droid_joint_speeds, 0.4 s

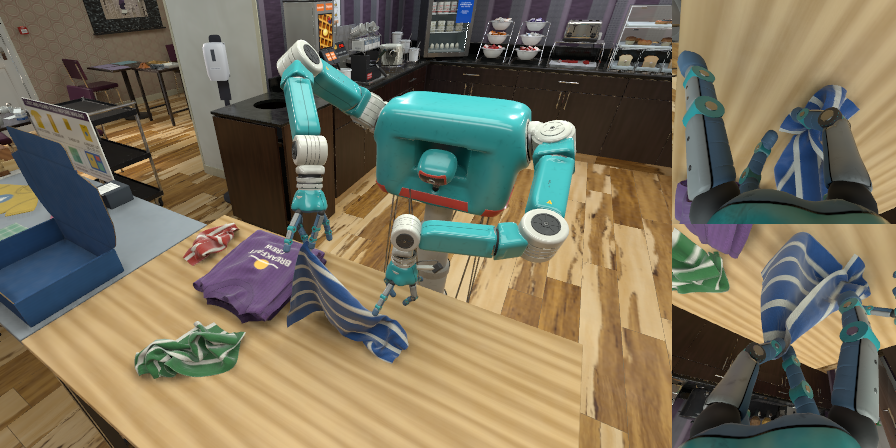R joints 124 46 -129 92 -58 36 147, 566 -161 1092, 35 17 -92, 7 98 21, 0, tips 0 -7 125, 75 0 122, 0 5 127, -75 0 122. L joints 67 20 -69 84 -111 89 147, 439 30 894, 0 0 -100, 30 96 0, 26, tips 0 20 123, 92 0 112, 0 -19 123, -96 0 108. Torso joints 507. Base. Camera 1112 250 1590, -71 -44 -55, -51 86 -2

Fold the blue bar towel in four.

[-0.02, -0.01, 0.02, -0.04, 0.02, 0.02, -0.03, 1.00, 0.000, 0.000, 0.000, 0.000, 0.000, 0.000, 0.000, 0.000, 0.000, 0.000, 0.000, 0.000, 0.01, -0.11, -0.02, -0.15, -0.04, -0.04, 0.08, 0.79, 0.000, 0.000, 0.000, 0.000, 0.000, 0.000, 0.000, 0.000, 0.000, 0.000, 0.000, 0.000, 0.000, 0.000, 0.000, 0.000]
